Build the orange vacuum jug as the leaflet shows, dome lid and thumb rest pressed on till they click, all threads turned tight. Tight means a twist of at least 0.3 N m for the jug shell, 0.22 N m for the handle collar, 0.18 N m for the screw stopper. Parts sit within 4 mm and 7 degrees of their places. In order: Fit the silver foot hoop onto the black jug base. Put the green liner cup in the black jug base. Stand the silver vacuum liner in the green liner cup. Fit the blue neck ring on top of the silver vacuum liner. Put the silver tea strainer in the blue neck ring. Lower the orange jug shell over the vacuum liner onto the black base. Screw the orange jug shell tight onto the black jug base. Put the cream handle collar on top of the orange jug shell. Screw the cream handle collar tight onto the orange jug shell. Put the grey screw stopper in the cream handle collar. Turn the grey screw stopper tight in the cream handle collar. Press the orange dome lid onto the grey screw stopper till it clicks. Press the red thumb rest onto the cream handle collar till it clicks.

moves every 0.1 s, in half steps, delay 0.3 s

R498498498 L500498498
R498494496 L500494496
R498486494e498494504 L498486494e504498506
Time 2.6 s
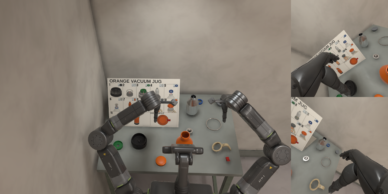C548 R591780478500600500510500600096t515488623i521606624m504606625r487607622l472604602e639779416 L507780481500600500491500400096t515512623i521394624m504394625r487393622l472396602e441775439

R500474492502500500500e498486502 L498476492502500500500e504492508
R498466492e498476500 L498468492e504482506
R498464494e496468498 L498464494e504476502
R498458496e494460494 L498456496e506468498
R500450498502500500500e492456492 L500450498502500500500e508462496
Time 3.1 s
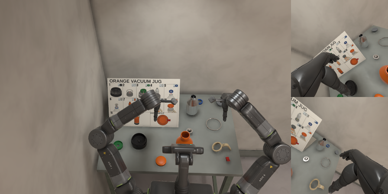C548 R591776478500600501510499600096t515488623i521606624m504606625r487607622l472604602e639777416 L507776480500600501491501400096t515512623i521394624m504394625r487393622l472396602e441774439

R500444498e490452494 L500444496e510460494
R500448498e490452492 L500448498e508460494
R498452498e490452492 L498452498e506460492
R498456498e492456492 L498458500e504462492
R498456498e492456490 L500458498e504462492
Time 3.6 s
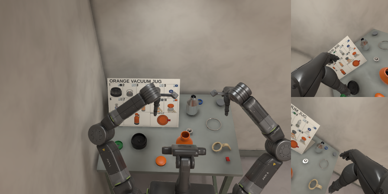C548 R591763477500600501510499600096t515488623i521606624m504606625r487607622l472604602e637766414 L507763479500600502491502400096t515512623i521394624m504394625r487393622l472396602e443764438

R500458498e494456490 L500460498e504462492
R500460498e494456490 L500458498e504462492
R500456498e492454490 L500454500e506460492
R498452498e490454492 L500452498e508458490
R498456500e490456494 L498456498e506462492
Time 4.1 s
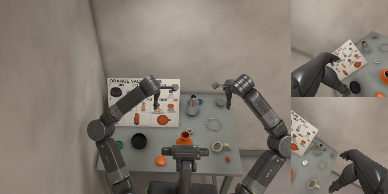C548 R591752477500600501510499600096t515488623i521606624m504606625r487607622l472604602e635754411 L506752479500600501491501400096t515512623i521394624m504394625r487393622l472396602e445753436

R498458500e492458492 L498460500e504464492
R500460500e494460492 L498462500e504464492
R500460500e494460494 L500460500e506464492
R500462498e494460494 L500460498e506464494
R500460498e494458494 L500460498e506464494
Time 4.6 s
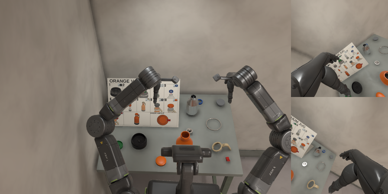C548 R591741477500600501509499600096t515488623i521606624m504606625r487607622l472604602e633742409 L507741480500600501491501400096t515512623i521394624m504394625r487393622l472396602e446743433

R500458498e492456494 L498458498500500500500e506462494
R498458500e492458496 L498458500e506464494
R498460500e492458496 L498460500e506464496
R498460500498500500500e492458496 L500460500e506464496
R500458498e492456496 L500458498e506462496
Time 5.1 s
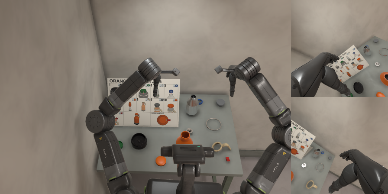C548 R591730477500600501510499600096t515488623i521606624m504606625r487607622l472604602e632731406 L507730480500600501491501400096t515512623i521394624m504394625r487393622l472396602e448733431

R500458498e494458496 L500458498500500500500e506462496
R500454498e494456496 L498456500e508462496
R498456500e494458498 L498456500498500500500e508464498
R498458500e494458498 L498458500e508464498
R498458500e494460498 L500460500e506466500
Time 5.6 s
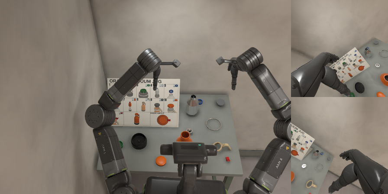C548 R591720477500600500510500600096t515488623i521606624m504606625r487607622l472604602e630719405 L507720480500600501491501400096t515512623i521394624m504394625r487393622l472396602e449723430

R500458500e496460498 L500460498e506466500
R500458498e496458498 L500456498e506466500
R500460498e496462500 L498458498e508468502
R498464498e498464502 L500464498e506474504
R498468498e502466500 L500470500e502476506
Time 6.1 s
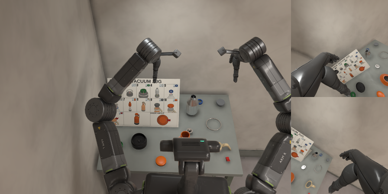C548 R591709478499600500509500600096t515488623i521606624m504606625r487607622l472604602e628708404 L507709481500600500491500400096t515512623i521394624m504394625r487393622l472396602e451713430

R500476498e504472500 L498476500e502482506
R500484498e500484502 L498484498e506494506
Le508502506
hold
hold
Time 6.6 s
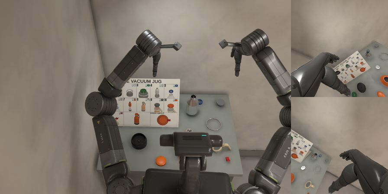C548 R591701478500600500510500600096t515488623i521606624m504606625r487607622l472604602e629699404 L507701481500600500491500400096t515512623i521394624m504394625r487393622l472396602e452706431

hold
hold
R496498498500498502500
R490502498498496506500
R484506497498494510500
R476506499499492514500
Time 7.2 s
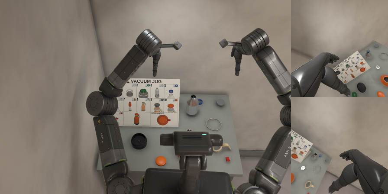C548 R591701478499600500509500600096t515488623i521606624m504606625r487607622l472604602e629698404 L507701481500600500491500400096t515512623i521394624m504394625r487393622l472396602e453706431

R470508497499490520500
R462510492499488526500e512516501
R456510490497486530500e514518499
R455508488496484536500e516520501
R449504484494482542500e518526501
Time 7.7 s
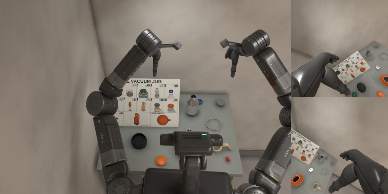C548 R585703478486599498502502600096t515488623i521606624m504606625r487607622l472604602e630701405 L507701481500600500491500400096t515512623i521394624m504394625r487393622l472396602e453706431

R447500478492484546500e520530499
R445490473492484552500e520534501
R445480467489484556500e522536499
R452470464485484559500e522538497
R458460460481486565500e524538493
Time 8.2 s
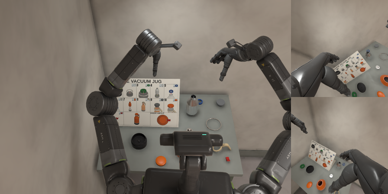C548 R570705474453588489486505599096t515488623i521606624m504606625r487607622l472604602e635707405 L507701481500600500491500400096t515512623i521394624m504394625r487393622l472396602e453706431

R468450458479488569500e526544491
R480438457475490573500e529546487
R496428460471490575500e525546489
R514422465466492577500e527544483
R531418471460492578500e527546481
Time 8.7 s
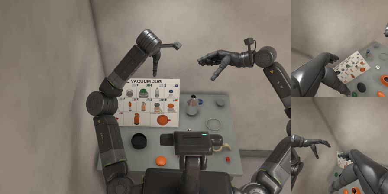C548 R558693464415544470470506595096t515488623i521606624m504606625r487607622l472604602e641717403 L507701481500600500491500400096t515512623i521394624m504394625r487393622l472396602e453706431

R551418480456492580500e527546477
R568424491450494580500e527546473
R584432504446494580500e525548473
R594444512442494577500e523540471
R603464525438494575500e526538463
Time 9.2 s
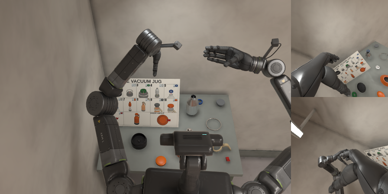C548 R565670457413468462457512589096t515488623i521606624m504606625r487607622l472604602e648729398 L507701481500600500491500400096t515512623i521394624m504394625r487393622l472396602e453706431

R607484533437494573500e524538463
R604506541435492569500e520536465
R600526545431490567500e520530461
R590546546429490563500e520524457 L496498498
R578572546425490561500
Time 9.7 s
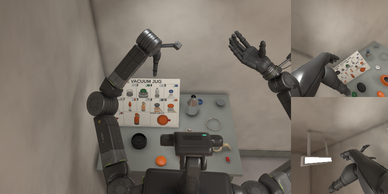C548 R594658464460408496440523577096t515488623i521606624m504606625r487607622l472604602e655739389 L507701481500600500491500400096t515512623i521394624m504394625r487393622l472396602e453707431

R564590539423490557500
R558612537421492554500e516514455
R559634533420496550500e514512455
R565666527412502546500e514512449
R573690513406506542500e515506443
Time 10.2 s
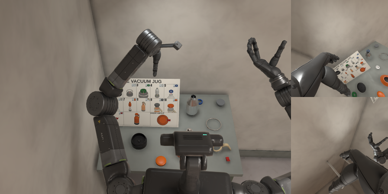C548 R617674478506415552421528555096t515488623i521606624m504606625r487607622l472604602e660746377 L507701481500600500491500400096t515512623i521394624m504394625r487393622l472396602e453706431

R576708492402510538500e513498445
R574710463402514536500e511492444
R563698435406514532500e508488446
R548674412411510530500
R535650395415508530500
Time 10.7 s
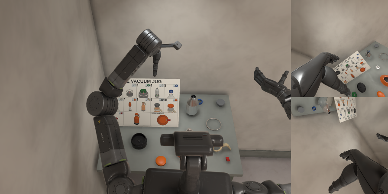C548 R639729483533496594410528533096t515488623i521606624m504606625r487607622l472604602e664748363 L507701481500600500491500400096t515512623i521394624m504394625r487393622l472396602e453706431

R521622387421506530500
R509594384429504529500
R501570386435502525500
R497548394441502523500
R495532400447502524500
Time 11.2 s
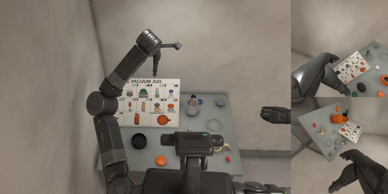C548 R649773457530570565405523519096t515488623i521606624m504606625r487607622l472604602e666741349 L507701481500600500491500400096t515512623i521394624m504394625r487393622l472396602e453706432

R492518410453500522500
R490506423461498518500
R489500433465498516500e496480492
R490496448471498513500e498480498
R492494458477500511500
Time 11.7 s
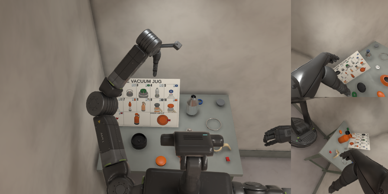C548 R647785429512597523401509512096t515488623i521606624m504606625r487607622l472604602e666735343 L507701481500600500491500400096t515512623i521394624m504394625r487393622l472396602e453706432

R493492468484500509500
R495492478490500506500
R497496488494500504500
R496498494
hold
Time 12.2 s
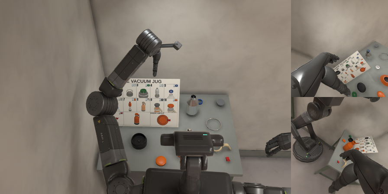C548 R645784416501600502400501510096t515488623i521606624m504606625r487607622l472604602e665730341 L507701481500600500491500400096t515512623i521394624m504394625r487393622l472396602e453706432

hold
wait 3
R496494498
hold
hold
hold
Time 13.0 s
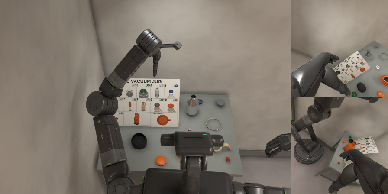C548 R645784415500600500400500510096t515488623i521606624m504606625r487607622l472604602e665729341 L507701481500600500491500400096t515512623i521394624m504394625r487393622l472396602e453706432

R498498500 B500500501
B500498507
B500494517
B501490529
B501486540
B501483550
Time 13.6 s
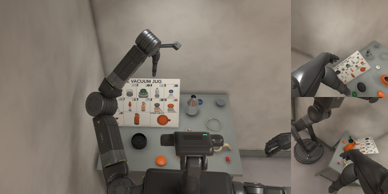C548 R644783417500600500400500508096t515488623i521606624m504606625r487607622l472604602e666729342 L505701481500600500492500400096t515512623i521394624m504394625r487393622l472396602e453706431

B501480559
B502477567
B502476572
B503474576
B503473579
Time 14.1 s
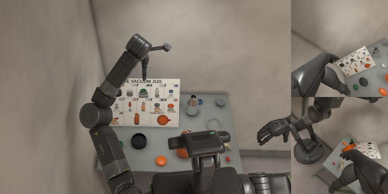C548 R640784436500600500400500491096t515488623i521606624m504606625r487607622l472604602e673729364 L492701475500600500510500400096t515512623i521394624m504394625r487393622l472396602e449706418

B503473579
B503474579
B503475576
B502476570
B501478565
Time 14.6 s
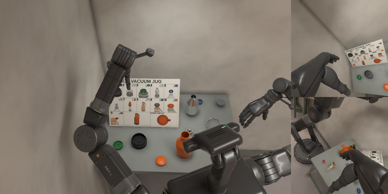C548 R625784466500600500407500463096t515488623i521606624m504606625r487607622l472604602e677729405 L472701460500600500538500407096t515512623i521394624m504394625r487393622l472396602e447706394

B501481557
B501484547
B501487538
B501491527
B501495515
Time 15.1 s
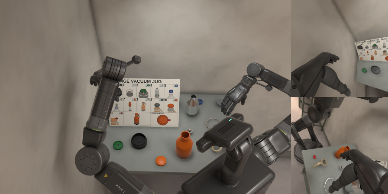C548 R606784486500600500419500441096t515488623i521606624m504606625r487607622l472604602e671729441 L459701444500600500559500419096t515512623i521394624m504394625r487393622l472396602e451706373

hold
hold
hold
hold
hold
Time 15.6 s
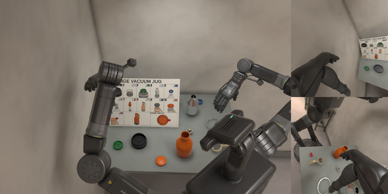C548 R600784491500600500423500436096t515488623i521606624m504606625r487607622l472604602e667729454 L456701439500600500564500423096t515512623i521394624m504394625r487393622l472396602e453706366

hold
hold
hold
hold
hold
